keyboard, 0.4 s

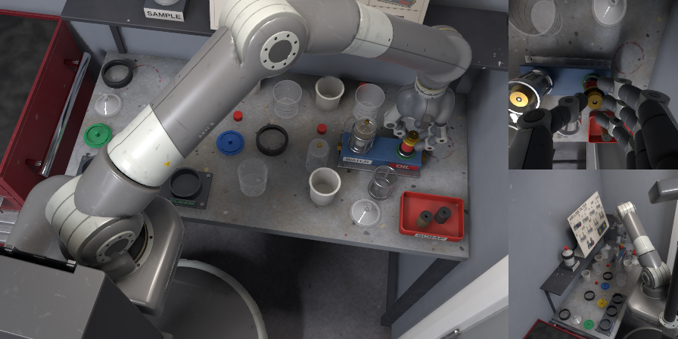R 345 1072 624, 6 100 -1, 99 -6 -14, 20, tips 0 -20 175, 30 14 176, 0 23 179, -30 14 176. Base. Camera 1199, -1 90 45, 100 1 0

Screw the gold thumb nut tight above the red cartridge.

> d2 w2 e47 x15
